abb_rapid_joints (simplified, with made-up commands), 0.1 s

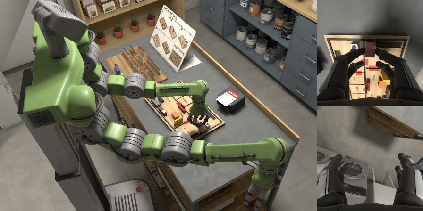R joints 26 52 34 23 126 141 59, 624 -466 298, 0 0 -100, 76 64 0, 126, tips 18 -74 147, 18 74 147, -18 74 147, -18 -74 147. L joints -14 6 64 21 35 -110 68, 561 73 82, 0 0 -100, -95 -31 0, 18, tips 18 17 147, 18 -17 147, -18 -23 146, -18 23 146. Torso joints 796. Base. Camera 244 -926 1353, 8 68 -73, 97 -21 -10
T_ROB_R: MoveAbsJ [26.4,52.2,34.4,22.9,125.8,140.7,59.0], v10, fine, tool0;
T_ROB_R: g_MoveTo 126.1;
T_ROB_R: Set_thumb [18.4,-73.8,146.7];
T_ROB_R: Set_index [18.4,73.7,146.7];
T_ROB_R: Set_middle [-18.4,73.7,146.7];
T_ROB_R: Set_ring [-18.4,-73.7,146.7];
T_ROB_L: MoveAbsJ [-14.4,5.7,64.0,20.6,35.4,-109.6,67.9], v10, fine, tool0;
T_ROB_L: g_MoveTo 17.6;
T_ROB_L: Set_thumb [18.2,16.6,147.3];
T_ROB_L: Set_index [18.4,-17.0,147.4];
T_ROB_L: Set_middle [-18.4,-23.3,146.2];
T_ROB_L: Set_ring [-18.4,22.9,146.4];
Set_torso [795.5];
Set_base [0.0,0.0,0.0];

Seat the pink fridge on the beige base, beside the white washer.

T_ROB_L: MoveAbsJ [-14.4,5.2,64.2,21.0,35.3,-109.2,67.9], v20, fine, tool0;
T_ROB_L: g_MoveTo 2.9;
T_ROB_L: Set_thumb [18.5,10.9,146.1];
T_ROB_L: Set_index [18.4,-8.0,144.7];
T_ROB_L: Set_middle [-18.4,-23.6,146.1];
T_ROB_L: Set_ring [-18.4,22.4,146.5];
Set_base [0.0,-0.1,0.0];
